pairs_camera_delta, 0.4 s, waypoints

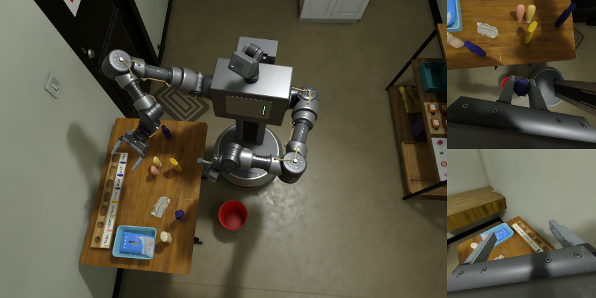R -454 48 1314, -60 79 12, -79 -61 6, 110. L -68 99 1386, -34 19 92, 38 -87 32, 28. Base. Camera 2344, -5 -37 -93

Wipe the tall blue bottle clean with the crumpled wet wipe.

R: position x=+2 y=+2 z=-1 rotation rx=+0.0 ry=-0.1 rz=+0.1 | L: position x=+2 y=+0 z=-1 rotation rx=+0.0 ry=-0.1 rz=+0.0 grip=-12 | base forward=+5 left=+0 turn_left=-3.8
